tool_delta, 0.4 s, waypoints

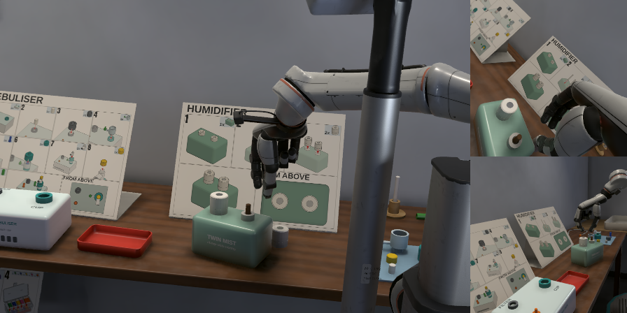R 91 524 1420, 0 100 9, -17 -8 98, 24, tips 22 44 176, 33 90 178, 9 89 177, -14 57 94, -30 55 84. Camera 688, 1 31 95, 100 -5 0

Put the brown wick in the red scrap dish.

R541474489498500515492t500500501i500499500m500500501r499500501l500500500
